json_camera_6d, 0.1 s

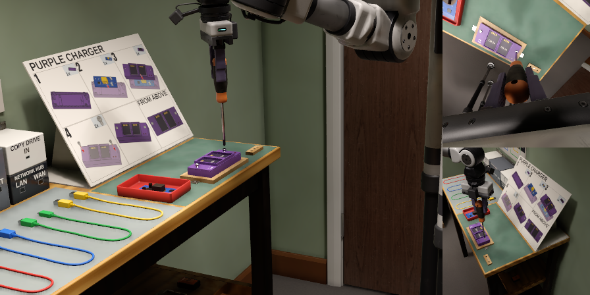R -6 -161 1631, 5 95 30, -24 -28 93, 32. Camera 518, -5 -96 -29
{"arm": {"position": [-0.006, -0.161, 1.631], "rotation": [-0.968, 0.124, -0.218, -0.244, -0.277, 0.929], "gripper": 0.032}}

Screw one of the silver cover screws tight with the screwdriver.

{"arm": {"position": [-0.004, -0.161, 1.629], "rotation": [-0.738, 0.235, -0.633, -0.674, -0.192, 0.714], "gripper": 0.022}}
